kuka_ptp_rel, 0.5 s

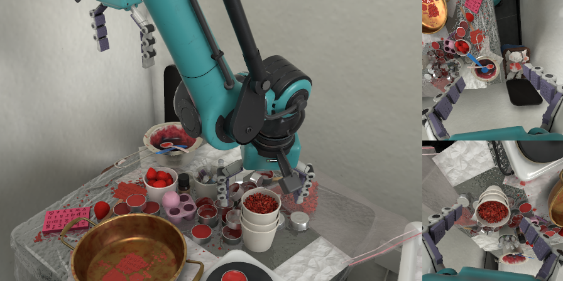R joints 17 49 155 10 84 -59, 555 -292 104, 16 14 -98, -66 75 0, 116. L joints -12 34 126 0 90 12, 584 56 266, 0 0 -100, 0 100 0, 116. Torso joints 96. Camera 42 -580 629, 65 51 -57, 61 -79 0

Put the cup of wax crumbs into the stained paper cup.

R: PTP_REL {A1 2.43, A2 -11.95, A3 -8.41, A4 0.26, A5 0.43, A6 -2.40}
